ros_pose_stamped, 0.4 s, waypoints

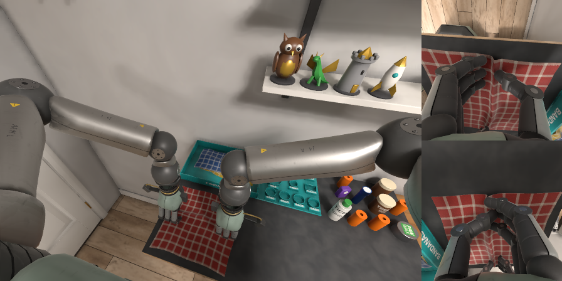R 373 45 30, -1 0 -100, -100 -1 1, 0, tips 0 1 141, 23 -2 143, 0 11 148, -23 -2 143. L 376 238 16, -3 0 -100, 100 0 -3, 12, tips 0 13 141, 23 -17 145, 0 -17 145, -23 -17 145. Base. Camera 134 27 650, 69 22 -69, 31 -95 0
right_pose: {position: {x: 0.3733, y: 0.0451, z: 0.0303}, orientation: {x: 0.711, y: -0.704, z: -0.003, w: 0.003}}
right_gripper: {position: 0.0000}
right_thumb: {thumb_x: 0.0000, thumb_y: 0.0005, thumb_z: 0.1412}
right_index: {index_x: 0.0230, index_y: -0.0023, index_z: 0.1433}
right_middle: {middle_x: 0.0000, middle_y: 0.0109, middle_z: 0.1485}
right_ring: {ring_x: -0.0230, ring_y: -0.0025, ring_z: 0.1434}
left_pose: {position: {x: 0.3764, y: 0.2383, z: 0.0160}, orientation: {x: -0.708, y: -0.706, z: 0.010, w: 0.012}}
left_gripper: {position: 0.0123}
left_thumb: {thumb_x: 0.0000, thumb_y: 0.0134, thumb_z: 0.1410}
left_index: {index_x: 0.0230, index_y: -0.0170, index_z: 0.1447}
left_middle: {middle_x: 0.0000, middle_y: -0.0166, middle_z: 0.1446}
left_ring: {ring_x: -0.0230, ring_y: -0.0171, ring_z: 0.1447}
base: {forward: 0.0000, left: 0.0000, turn_left: 0.000}

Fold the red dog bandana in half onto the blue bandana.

right_thumb: {thumb_x: 0.0000, thumb_y: 0.0074, thumb_z: 0.1375}
right_index: {index_x: 0.0230, index_y: -0.0025, index_z: 0.1433}
right_middle: {middle_x: 0.0000, middle_y: -0.0043, middle_z: 0.1424}
right_ring: {ring_x: -0.0230, ring_y: -0.0027, ring_z: 0.1434}
left_pose: {position: {x: 0.3762, y: 0.2378, z: 0.0141}, orientation: {x: -0.709, y: -0.705, z: 0.011, w: 0.013}}
left_gripper: {position: 0.0185}
left_thumb: {thumb_x: 0.0000, thumb_y: 0.0187, thumb_z: 0.1439}
left_index: {index_x: 0.0230, index_y: -0.0166, index_z: 0.1460}
left_middle: {middle_x: 0.0000, middle_y: -0.0171, middle_z: 0.1462}
left_ring: {ring_x: -0.0230, ring_y: -0.0167, ring_z: 0.1456}
base: {forward: 0.0001, left: 0.0001, turn_left: 0.000}
